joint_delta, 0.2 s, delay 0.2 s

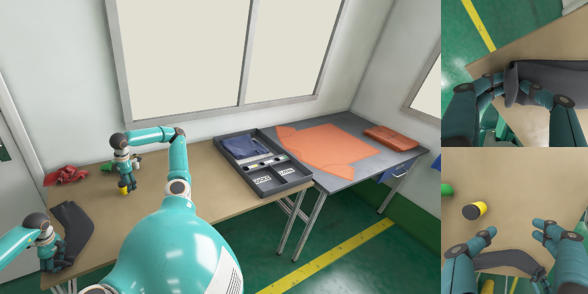R joints 127 93 -58 128 122 -104 -81, 370 -241 952, -1 0 -100, -89 46 1, 59, tips 0 -39 145, 12 37 147, -12 38 147. L joints 123 64 -76 121 -80 87 14, 437 104 815, 0 -1 -100, 34 -94 1, 21, tips 0 17 140, 12 -21 143, -12 -21 144. Torso joints 300. Base. Camera -244 396 1727, 23 -80 -55, -94 -33 8

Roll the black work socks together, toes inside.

R500500500499500500500501t500500500i500500500m500500500 L498489497491495500502491t500497502i500506501m500506501
